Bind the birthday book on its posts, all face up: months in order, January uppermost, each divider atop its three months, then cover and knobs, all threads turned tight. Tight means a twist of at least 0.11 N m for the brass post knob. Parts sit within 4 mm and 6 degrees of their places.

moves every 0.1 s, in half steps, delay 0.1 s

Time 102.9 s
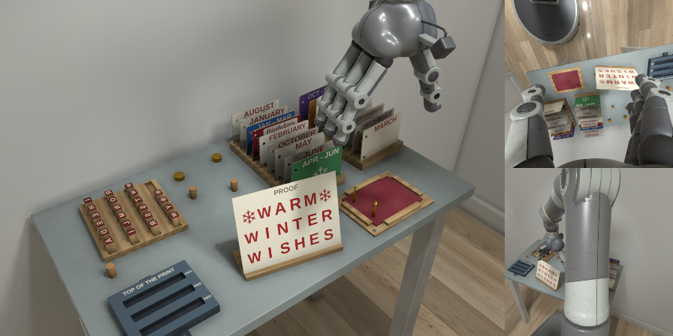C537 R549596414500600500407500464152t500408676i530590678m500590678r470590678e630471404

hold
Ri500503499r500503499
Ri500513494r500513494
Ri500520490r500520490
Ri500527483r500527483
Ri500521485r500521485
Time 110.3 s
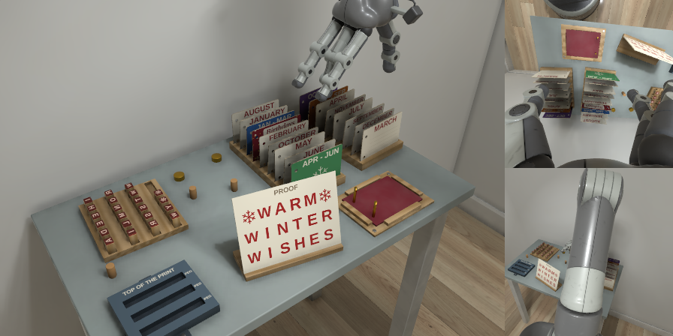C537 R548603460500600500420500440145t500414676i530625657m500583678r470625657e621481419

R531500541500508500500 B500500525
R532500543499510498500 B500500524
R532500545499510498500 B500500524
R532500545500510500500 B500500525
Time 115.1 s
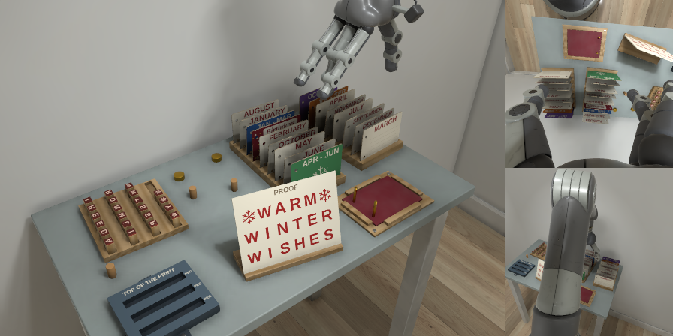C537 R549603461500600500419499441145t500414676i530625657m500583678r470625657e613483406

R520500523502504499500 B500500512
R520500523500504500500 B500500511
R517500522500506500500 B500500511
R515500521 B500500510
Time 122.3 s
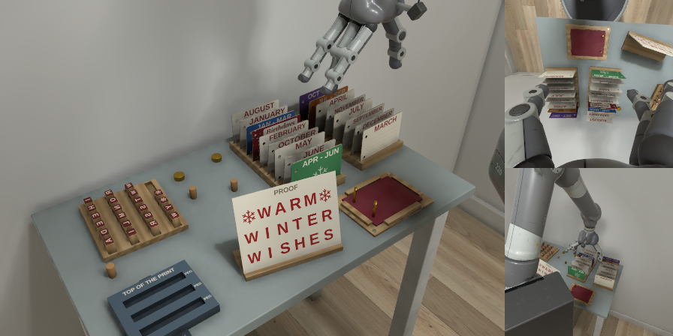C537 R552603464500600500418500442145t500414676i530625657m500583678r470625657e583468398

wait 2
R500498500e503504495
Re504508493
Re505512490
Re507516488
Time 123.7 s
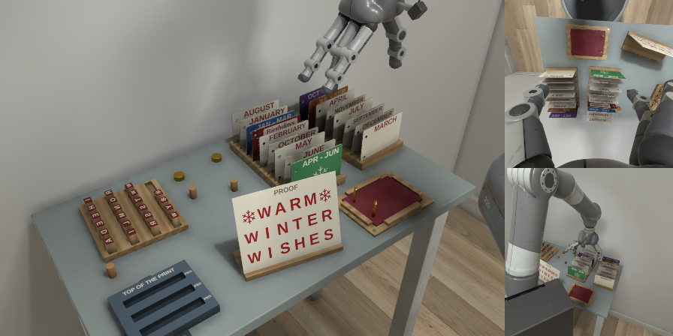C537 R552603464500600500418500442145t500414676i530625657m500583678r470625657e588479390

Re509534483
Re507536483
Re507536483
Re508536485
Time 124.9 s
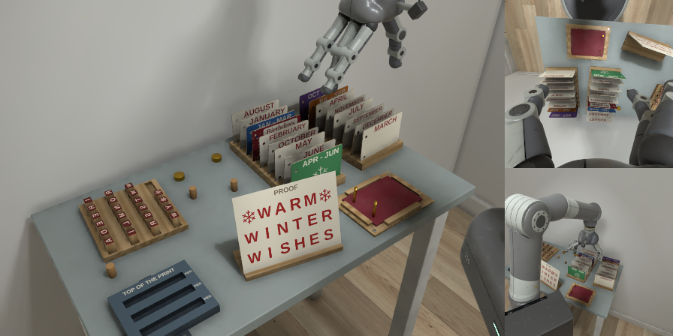C537 R552602464500600500418500442145t500414676i530625657m500583678r470625657e593502380

hold
Re501512498
hold
hold
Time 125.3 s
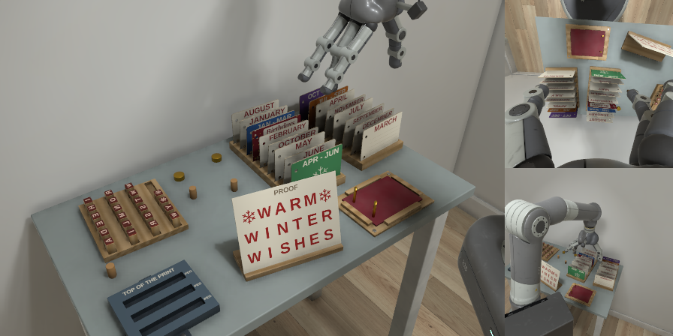C537 R552603464500600500418500442145t500414676i530625657m500583678r470625657e593506379

hold
hold
R508516512
R519530528499498502500
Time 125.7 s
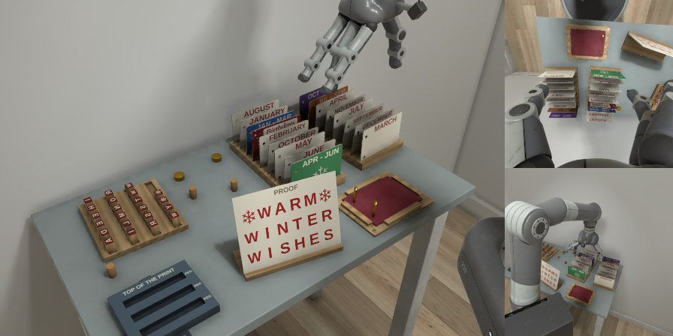C537 R552603464500600500418500442145t500414676i530625657m500583678r470625657e593506379

R528546546497498503500
R535558554497498503500
R537564560497496505500
R539564561497496505500
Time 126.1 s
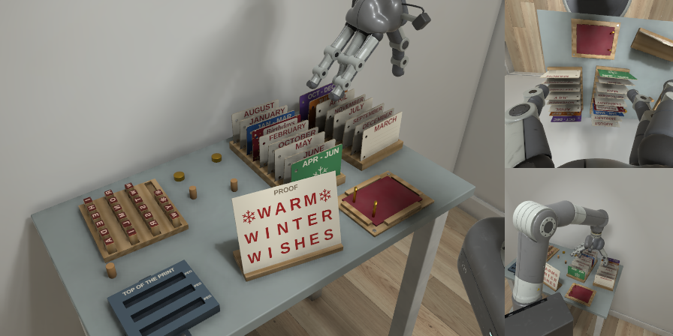C537 R557612473498600498419497441145t500414676i530625657m500583678r470625657e591508388

R539564561499498504500
R537564560499498504500
R536562556499498504500
R530558551499498504500
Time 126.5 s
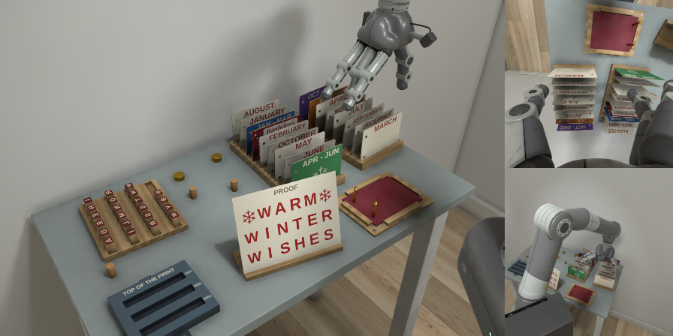C537 R566626487495600495421493439145t500414676i530625657m500583678r470625657e589514403

R515552535
R499542519
R495524510
R497510503
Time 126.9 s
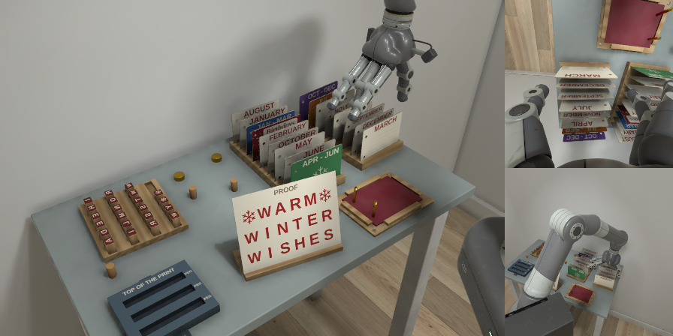C537 R569638495493600494422491439145t500414676i530625657m500583678r470625657e588520414

R498504501
R498504501
hold
hold
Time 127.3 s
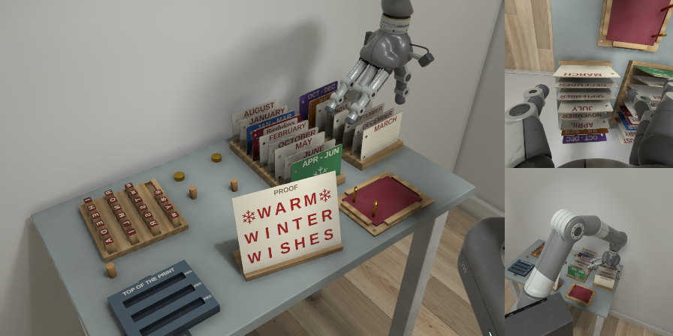C537 R569640496493600495421491439145t500414676i530625657m500583678r470625657e588521415

hold
R501516498500498500500
R502534499
R500540500
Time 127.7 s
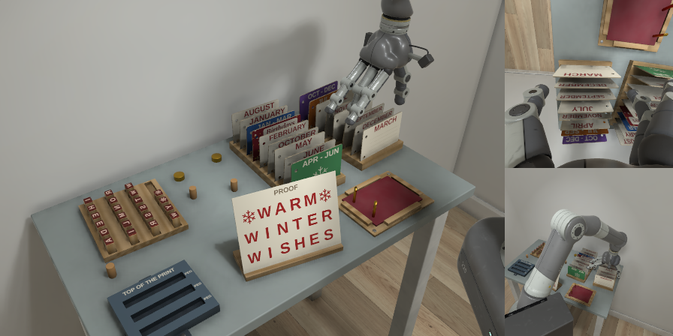C537 R569641495493600495422491438145t500414676i530625657m500583678r470625657e588521416

R498536499500498500500
R499522498
hold
hold
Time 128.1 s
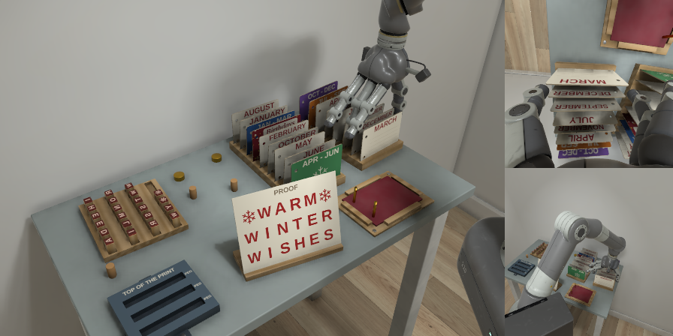C537 R569648495493600494423491437145t500414676i530625657m500583678r470625657e587524419

R500500500t500505500m500496500
Rt500513500m500488500
Rt500510500m500492500
Rt500501500i500497503m500498501r500497503
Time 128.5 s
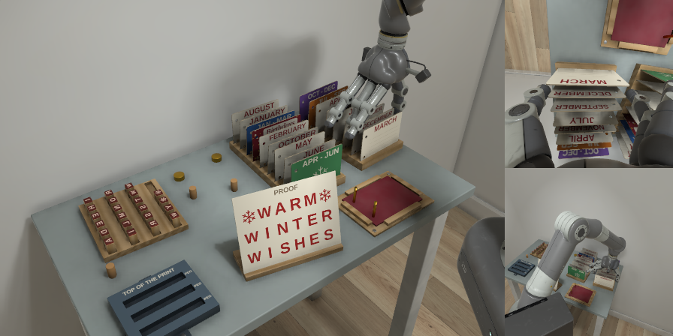C537 R569648495493600494423491437135t500420676i530625657m500578678r470625657e587524419

Rt500498501i500493506r500493506
Rt500501501i500493506m500494502r500493506
Rm500495501
Ri500495503r500495503
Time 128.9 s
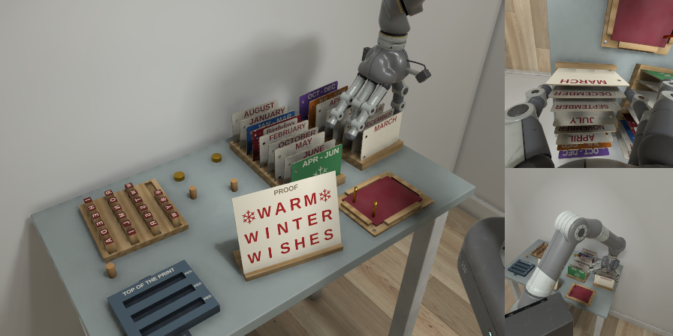C537 R569648495493600494423491437134t500419676i530619662m500577679r470619662e587524419

Rt500503500i500496503m500497500r500496503
R500496500i500495503r500495503
R500478500
R500454500
R500428500
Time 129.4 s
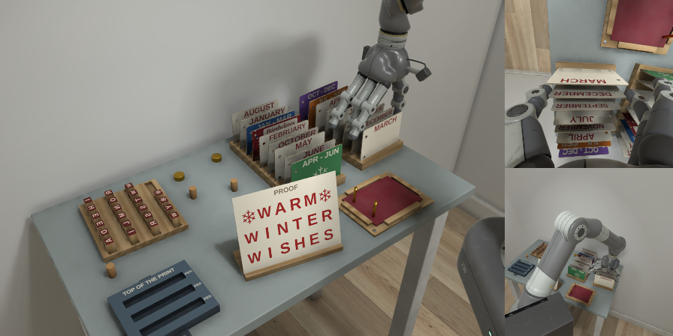C537 R569647495493600494423491437133t500420676i530612666m500577678r470612666e587523418

R500410500
R499400498
R499404490498502499500
R499438456494502495500
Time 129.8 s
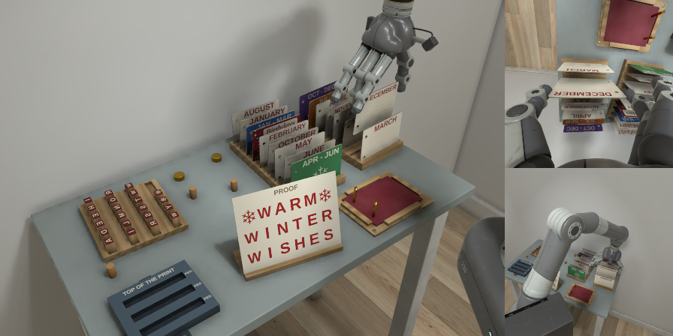C537 R569628495493600495423492437133t500420676i530612667m500577678r470612667e589518410

R498476423491502492500
R496504405489504491500
R495520401489504491500
R495528401489504491500
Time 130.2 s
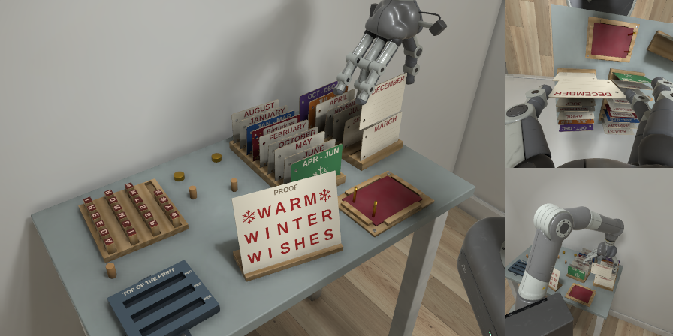C537 R568620481498599490421492439133t500420676i530612667m500577678r470612667e590512399

R497528399489504491500
R497526399487504491500
R495528401487504491500
R496540409489504491500
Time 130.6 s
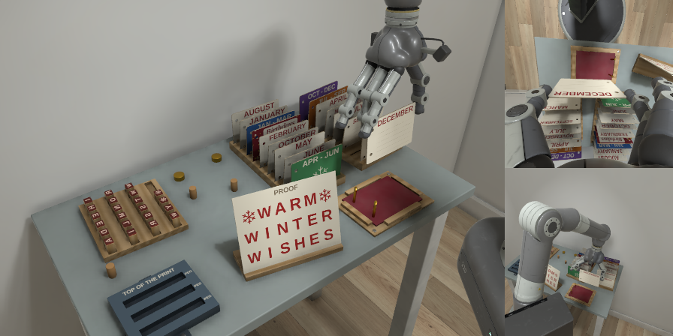C537 R568626459504598483419493442133t500420676i530612667m500577678r470612667e591509389

R497552421491502492500
R497560457
R495562491498500499500
R486548517
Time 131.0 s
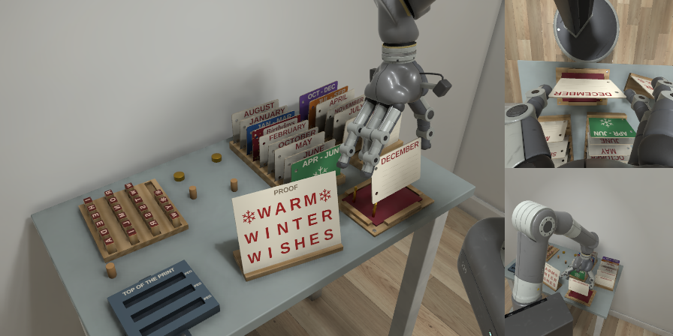C537 R567637443509597477417494444133t500420676i530612667m500577678r470612667e590508387

R480530529500502500500
R477522534502504499500
R476526532501504498500t500503501i500500501m500495501r500500501
R479532527503504497500
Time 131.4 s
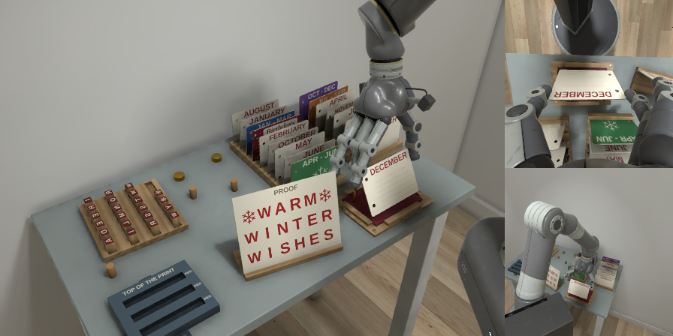C537 R563645448509597477416495446133t500420676i530612667m500577678r470612667e585512396

R484538522503504497500
R488540516505502496500
R493538511505502496500i500501499r500501499
R497524505
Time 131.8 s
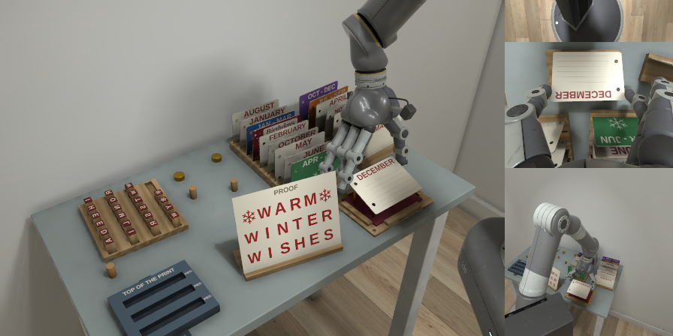C537 R560653453511597478415498448133t500421676i530612667m500577678r470612667e579516404

hold
Ri500499500r500499500
R499498498
hold
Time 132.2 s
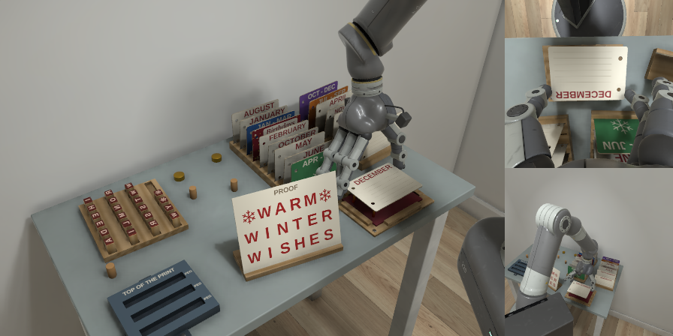C537 R559656454512597479414500448133t500421676i530612667m500577678r470612667e578518405

hold
R507500510498498501500
R513500517
R512502513
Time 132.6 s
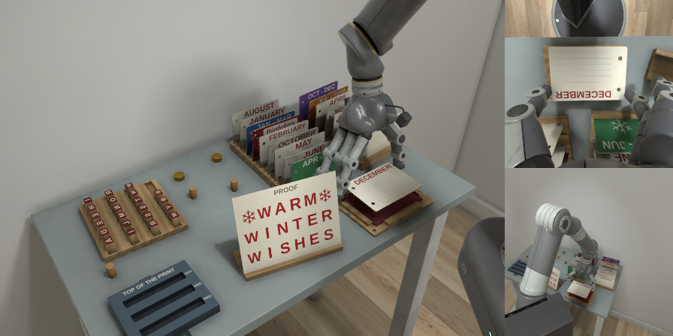C537 R560656454512597479415499448133t500421676i530611667m500577678r470611667e578518406

R504502505
R499502502
hold
R500500500
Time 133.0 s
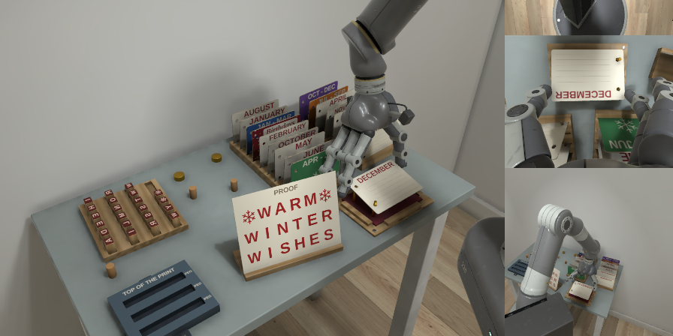C537 R561657456512597478415499448133t500421676i530611667m500577678r470611667e578519407

R499500498
R501500498
hold
R502500501
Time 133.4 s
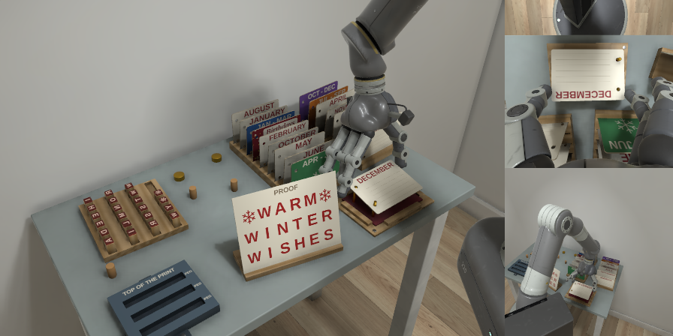C537 R561657456512597479415499448133t500421676i530611667m500577678r470611667e578518407

R501502502
R501506502
R498512501
R499524498
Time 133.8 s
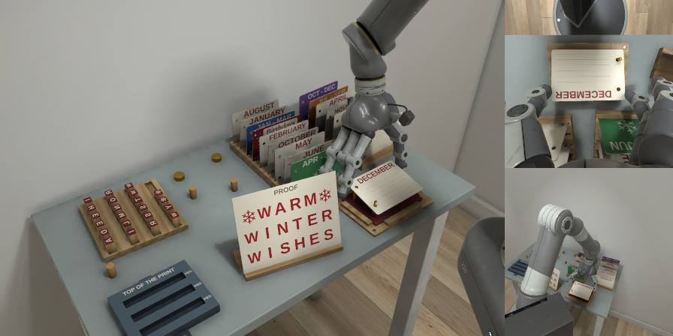C537 R561657456512597478415499448133t500421676i530611667m500577678r470611667e578519408

R499530498t500502500m500496501
R500520500t500501500m500499500
Rt500499500m500503500
R500500500t500497500m500505500
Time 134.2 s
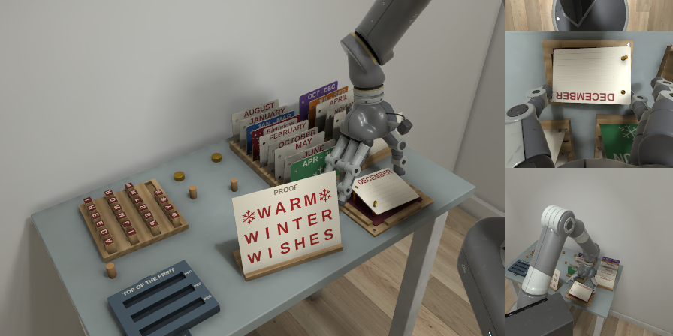C537 R561662456512597478415499448130t500422676i530611667m500574679r470611667e577521410

Rt500495500m500506500
Rt500494500i500506496m500506500r500506496
Ri500510493r500510493
Ri500510492r500510492
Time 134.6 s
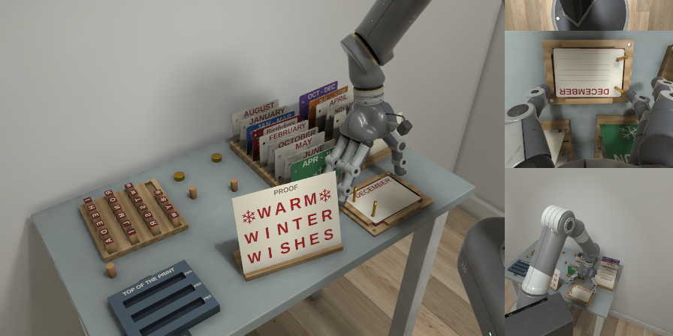C537 R561662456512597478415499448142t500417676i530613666m500581679r470613666e577521410

Ri500507494r500507494
hold
Ri500503498r500503498
hold
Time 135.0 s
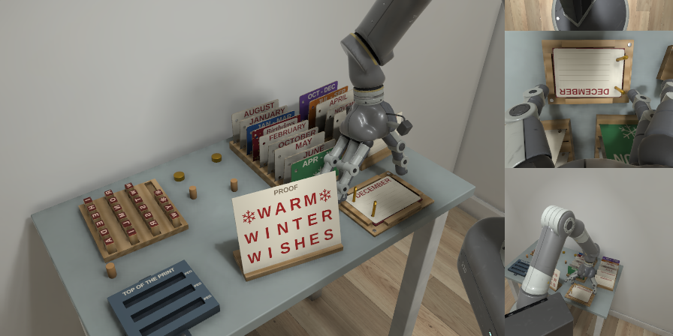C537 R561662456512597479415499448146t500414676i530623658m500584679r470623658e577521410

hold
R500478500506498505500
R501454498509498508500
R503424495514500512500
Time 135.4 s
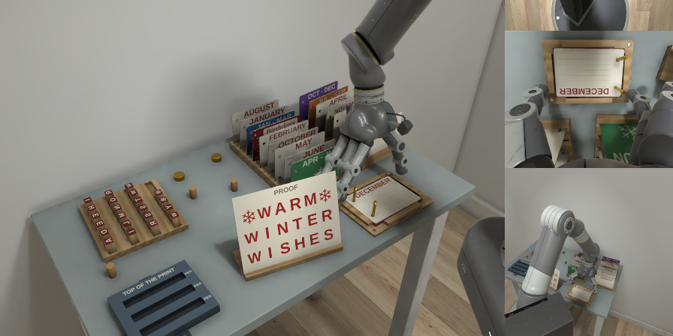C537 R561661456511597480415499447146t500414676i530625657m500584679r470625657e578519409

R501406502517500516500
R499402519517498516500
R498414542515498514500
R495442573509496510500
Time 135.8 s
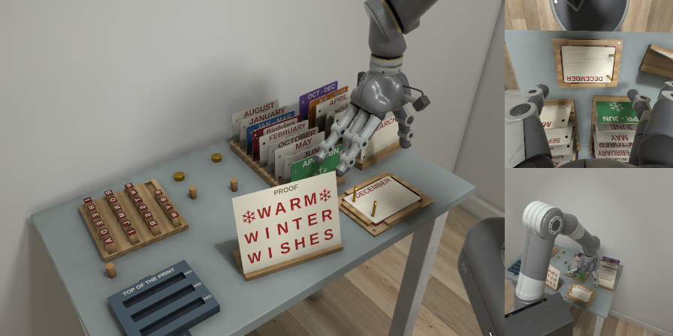C537 R561642458500600492416496446146t500414676i530625657m500584679r470625657e588510392

R493472594502494506500
R491492607499494502500
R491500609499496502500
R491500607501496502500
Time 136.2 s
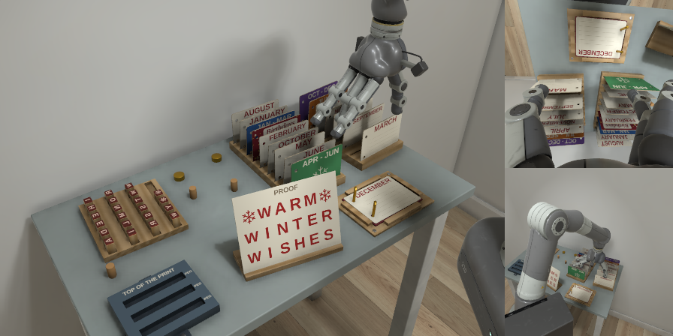C537 R559633477495600496418493443146t500414676i530625657m500584679r470625657e587513399

R491502607501494502500
R490502605501494502500
R491506601501494502500
R490518576
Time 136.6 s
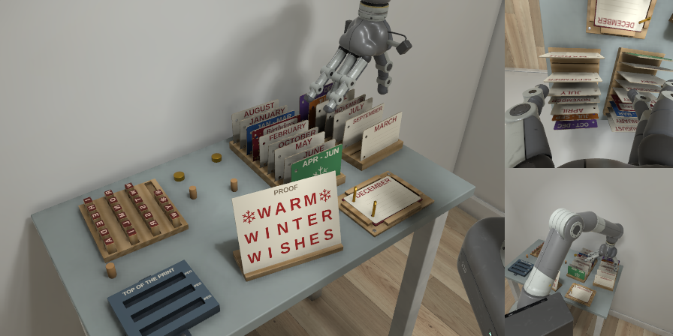C537 R557633500494600494421492440146t500414676i530625657m500584679r470625657e583523417

R488532550
R490526524502500501500
R496514507
R500506500
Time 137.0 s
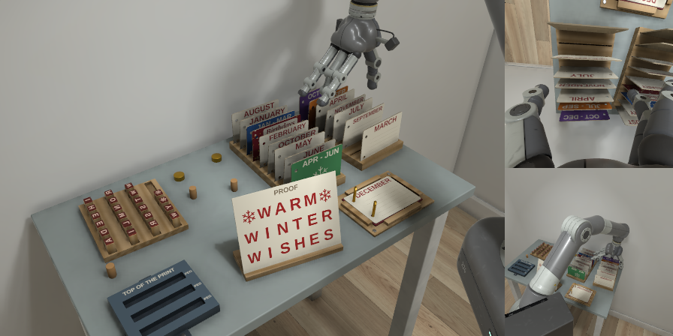C537 R555638513493600494422491438146t500414676i530625657m500584679r470625657e581533428

R498504501
hold
hold
hold
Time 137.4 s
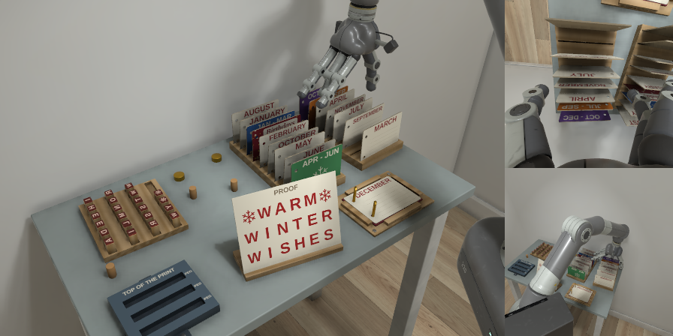C537 R555639513493600495422491438146t500414676i530625657m500584679r470625657e581533428

hold
R500518500
R500536500500498500500
R499544502
R499538502
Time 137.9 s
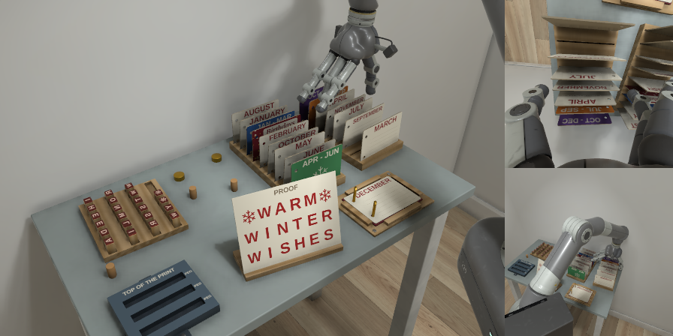C537 R555643513493600495422491438146t500414676i530625657m500584679r470625657e581534429

R500522500
hold
hold
Rt500504500m500497500
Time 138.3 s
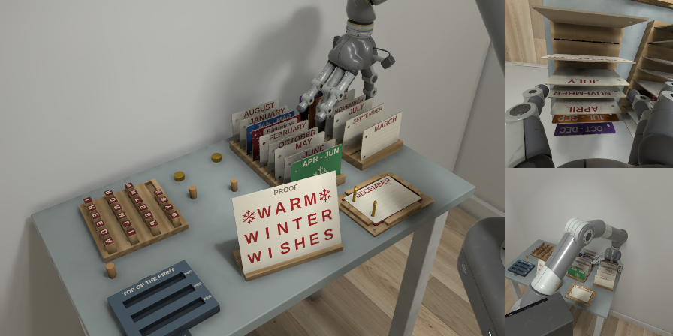C537 R555649513493600494422491437146t500414676i530625657m500584679r470625657e580536431

R500500500t500512500m500489500
hold
Rt500506500m500499500
Rt500497501i500498502m500499501r500498502
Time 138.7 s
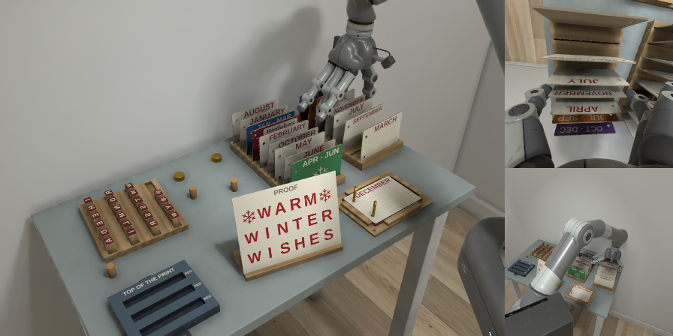C537 R555649513493600495422491437133t500421676i530625657m500577678r470625657e581536431

Ri500496504m500497502r500496504
Rt500501500i500495504m500494501r500495504
Rt500503500i500495504r500495504
Ri500496503m500497500r500496503
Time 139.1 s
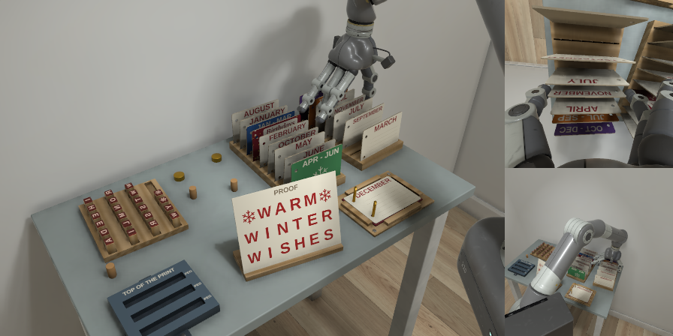C537 R554649513493600495422491437134t500419676i530620661m500576679r470620661e580536431

Ri500495504m500497500r500495504
Rt500503501i500495504r500495504
R500496500i500496503m500496501r500496503
R500478500
R500454500
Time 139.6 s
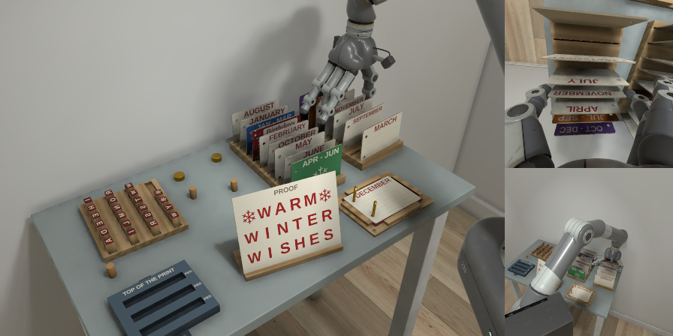C537 R555648513493600495422491437133t500420676i530614666m500576678r470614666e581536431

R502428499
R502412499
R499402498
R499406490498500499500
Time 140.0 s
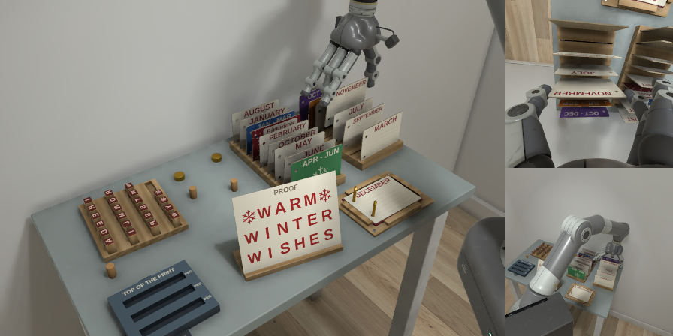C537 R555634513493600495422491437133t500420676i530613667m500576679r470613667e582531426

R507432460495500497500
R512464429494502495500
R517490409492502494500
R516506401491502492500
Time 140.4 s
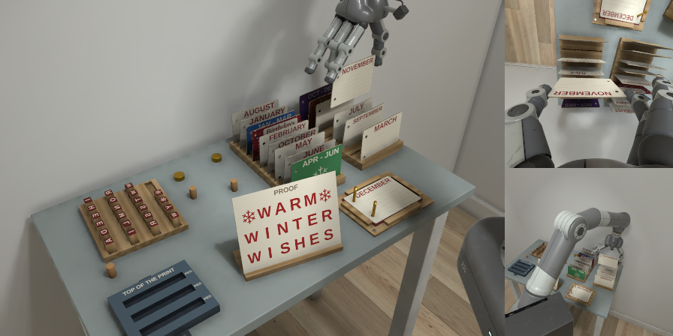C537 R556619505495600493422491438133t500420676i530613667m500576679r470613667e584524418

R516516399491502492500
R516516399491504492500
R516516399489504493500
R518516401489502493500
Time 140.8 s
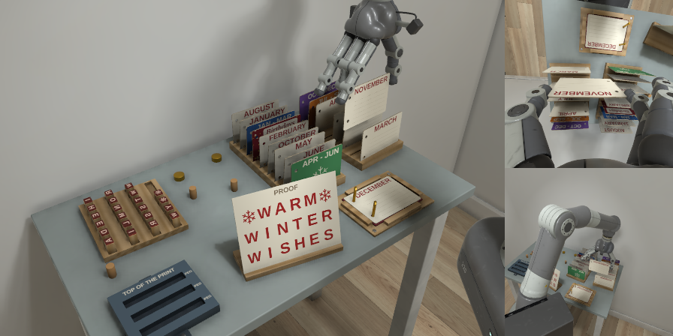C537 R560621483499599488420492440133t500420676i530613667m500576679r470613667e586515404

R518516401491502492500
R518514401491502492500
R516516401489504493500
R515522406489504493500
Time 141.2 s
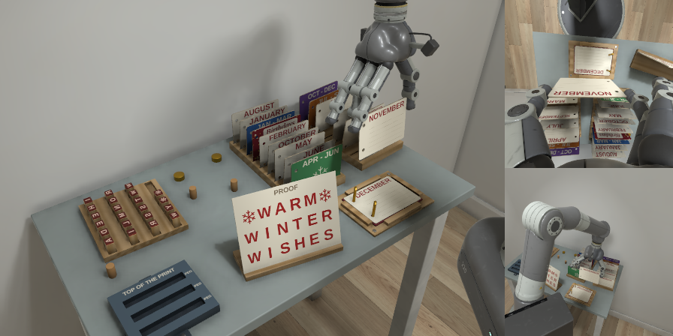C537 R564624461504598482419493442133t500420676i530613667m500576679r470613667e589510391

R514542421492502494500
R509564441494502495500
R502570472
R496564499
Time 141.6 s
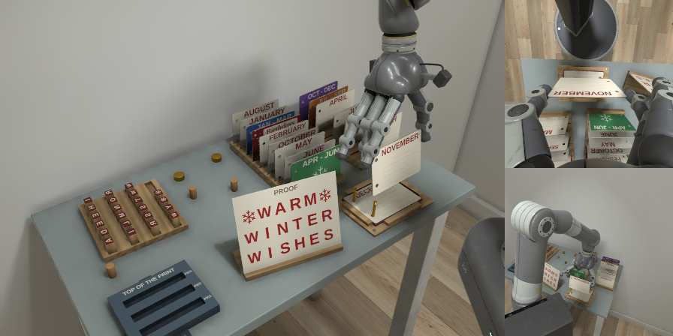C537 R567634443508597477417494444133t500420676i530613667m500576679r470613667e591508386

R487544519
R480528529500502500500
R476522532502504499500
R476526532503504497500
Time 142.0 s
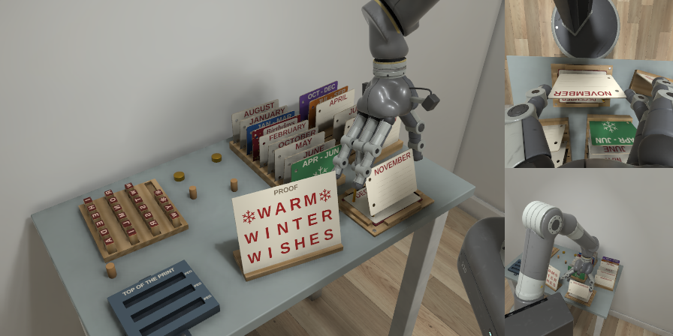C537 R564644446509597476417494445133t500420676i530613667m500576679r470613667e586511395

R479532527503504497500
R484538522503502497500
R490540516505502496500
R493536511505502496500e489516524
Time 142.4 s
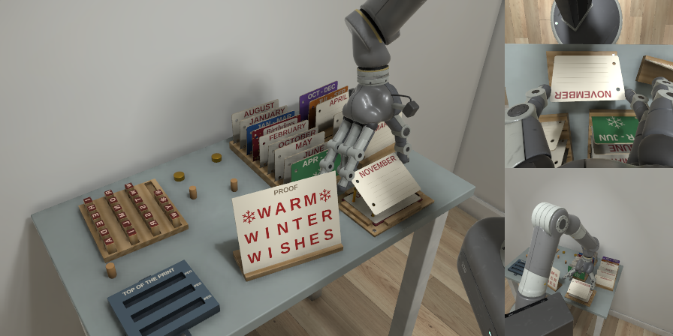C537 R560651452511597477415497447133t500420676i530613667m500576679r470613667e580516402

R497522503
hold
R500500500500500500500
R500498500
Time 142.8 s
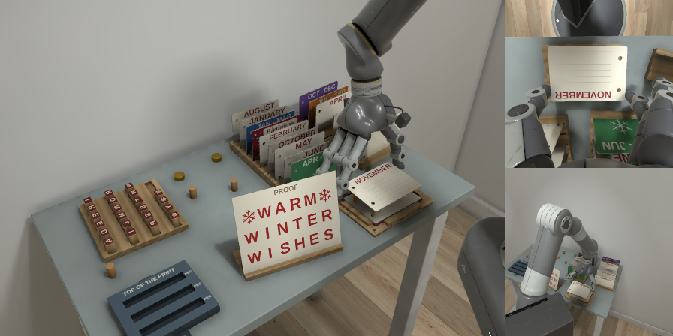C537 R559656454512597479415500448133t500420676i530613667m500576679r470613667e579518406

R500500500
R502500499
R507502508
R513502515500498500500
